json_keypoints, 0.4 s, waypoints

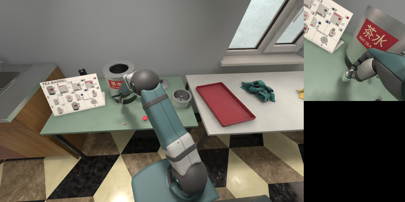R 700 183 154, 1 24 -97, 100 -7 -1, 0, tips 16 37 124, 16 56 126, 7 45 62. Base. Camera 14 148 870, 63 -21 -75, -32 -95 0
{"arm": {"points": [699.0, 154.5, 270.6, 690.0, 183.8, 154.2, 709.9, 182.3, 154.0], "thumb": [15.6, 36.7, 124.0], "index": [16.3, 56.1, 125.5], "middle": [6.5, 45.2, 62.3]}, "base": [0.0, 0.0, 0.000]}

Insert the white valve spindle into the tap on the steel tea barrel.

{"arm": {"points": [698.0, 154.6, 270.6, 684.5, 184.1, 154.1, 715.1, 182.0, 154.0], "thumb": [15.3, 27.0, 124.2], "index": [14.9, 66.4, 125.5], "middle": [6.5, 44.2, 67.3]}}
